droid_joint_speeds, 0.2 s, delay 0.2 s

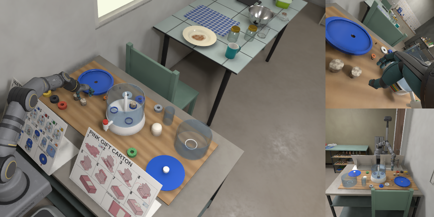R joints -29 59 -4 65 -40 34 78, 632 213 114, 2 4 -100, 94 -34 1, 45, tips 12 10 104, 20 68 105, 5 68 105. Torso joints 580. Base. Camera -48 -699 1317, 57 34 -75, 61 -78 11

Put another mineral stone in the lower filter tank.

[-0.01, 0.11, 0.02, -0.13, 0.01, 0.01, -0.03, 0.43, 0.000, 0.000, 0.000, 0.000, 0.000, 0.000, 0.000, 0.000, 0.000, 0.000, 0.000, 0.000, 0.00]
